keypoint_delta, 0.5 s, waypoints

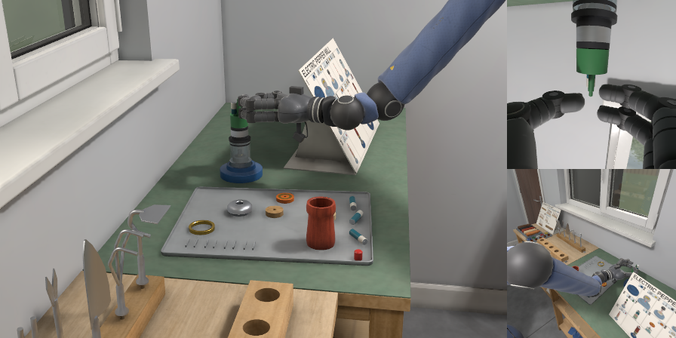R -32 450 1559, -88 2 48, -48 -2 -88, 16, tips 0 -20 158, 15 18 160, -15 19 160. Base. Camera 647, -1 37 93, 100 3 0

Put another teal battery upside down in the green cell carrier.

R547446381560618517535603521t500497500i500503500m500503500 B500500500
